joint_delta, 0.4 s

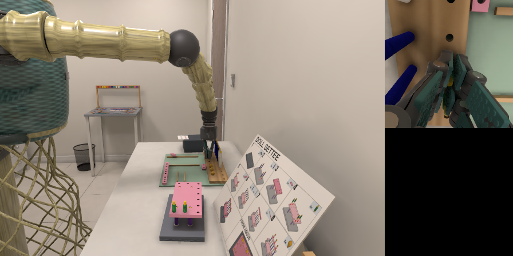R joints 90 4 53 71 -76 -55 1, 803 113 43, 0 0 -100, -88 47 0, 4. Torso joints 819. Base. Camera 412 -1042 493, 25 94 -25, 97 -25 0

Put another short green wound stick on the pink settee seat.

R515505500515506496503497 B500500500
